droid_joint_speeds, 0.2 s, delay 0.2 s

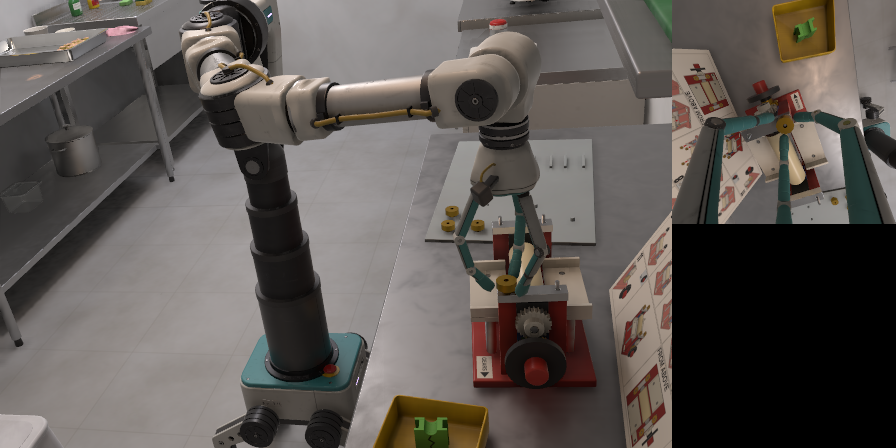R joints 90 67 -79 53 -97 98 33, 558 -603 173, -1 0 -100, -67 74 1, 34, tips 0 -24 199, 21 12 200, -20 12 200. Torso joints 391. Base. Camera 590 -1459 727, -26 85 -46, 97 22 -13

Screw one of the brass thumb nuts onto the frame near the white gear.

[0.00, -0.01, 0.01, -0.01, -0.02, 0.04, -2.09, 0.80, 0.000, 0.000, 0.000, 0.000, 0.000, 0.000, 0.000, 0.000, 0.000, 0.000, 0.000, 0.000, 0.00]
